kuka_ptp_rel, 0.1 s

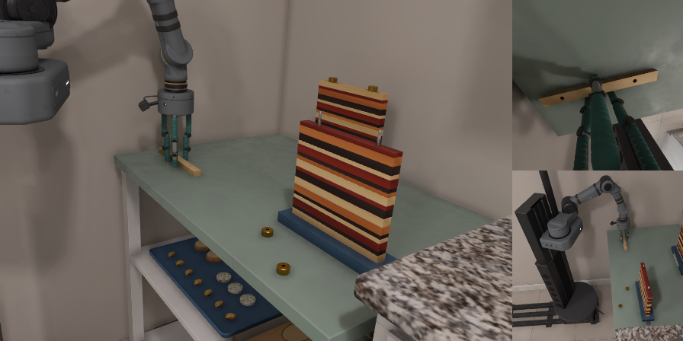R joints -83 52 61 101 -5 21 -25, 401 346 15, 0 0 -100, 77 -63 0, 44. Torso joints 837. Base. Camera 312 -924 442, 24 91 -34, 97 -23 5

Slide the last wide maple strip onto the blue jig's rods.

PTP_REL {A1 0.03, A2 -0.03, A3 -0.05, A4 -0.01, A5 -0.03, A6 0.09, A7 -0.02}
GRIP(24.6)
